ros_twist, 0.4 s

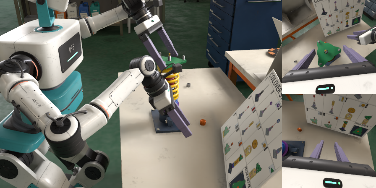R 582 -169 122, 54 8 -84, 13 -99 -1, 48. L 504 43 275, 54 -14 -83, -25 -97 0, 121. Base. Camera 574 -985 670, -15 87 -46, 99 16 -2

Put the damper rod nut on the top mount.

right_twist: {linear: {x: 0.000, y: 0.000, z: 0.000}, angular: {x: 0.00, y: 0.00, z: 0.00}}
right_gripper: {position: 0.048}
left_twist: {linear: {x: -0.041, y: 0.022, z: 0.025}, angular: {x: 0.00, y: 0.00, z: 0.00}}
left_gripper: {position: 0.121}
cmd_vel: {linear: {x: 0.000, y: 0.000}, angular: {z: 0.000}}
